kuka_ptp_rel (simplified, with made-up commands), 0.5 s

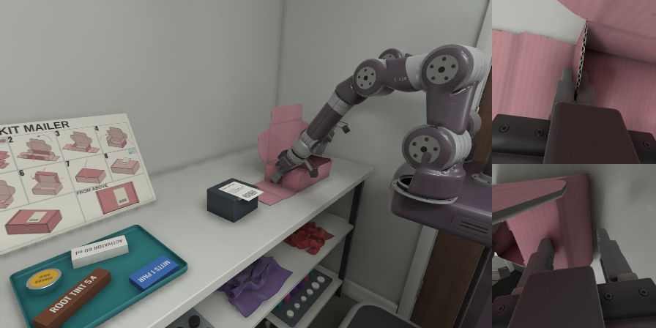R joints 9 31 29 79 42 50 -41, 511 -143 82, 7 51 -86, 5 -86 -50, 58. L joints -13 3 83 58 -76 7 88, 534 106 25, 57 0 -82, 1 -100 1, 7. Torso joints 630. Base. Camera -14 902 423, 62 -70 -34, -74 -67 4

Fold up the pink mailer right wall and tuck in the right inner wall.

R: PTP_REL {A1 -1.94, A2 -1.12, A3 0.06, A4 0.84, A5 0.11, A6 -1.23, A7 1.47}
R: GRIP(57.8)
L: PTP_REL {A1 -0.03, A2 0.04, A3 -0.08, A4 0.05, A5 0.03, A6 0.03, A7 -0.01}
L: GRIP(0.0)
